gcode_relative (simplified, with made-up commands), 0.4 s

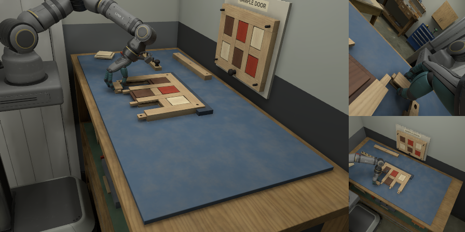R 362 -159 27, -4 0 -100, -100 2 4, 18, tips 13 21 104, 18 51 105, 3 53 105. Base. Camera 146 -1148 482, 37 79 -49, 92 -39 6

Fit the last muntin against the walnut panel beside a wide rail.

G91 G1 X8.0 Y0.9 Z0.0 A0.0 B0.0 C0.0 S3.2
M100 (thumb) -1.0 -0.8 0.0
M100 (index) 0.3 -1.4 -1.1
